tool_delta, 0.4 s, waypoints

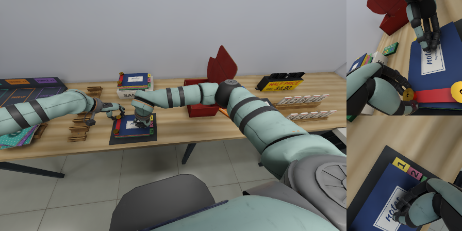R -163 493 293, -77 62 14, 61 78 -12, 5, tips 13 31 105, 18 48 105, 4 48 106. L -260 496 326, -1 100 -1, -73 -2 -68, 21, tips 14 -22 104, 19 -57 106, 3 -56 104. Base. Camera 546, 3 82 57, 100 -4 0

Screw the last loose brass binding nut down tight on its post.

R501506506501501500514t500500499i500501500m498528504 L500499500501501424499t499496500i499504500m501502501
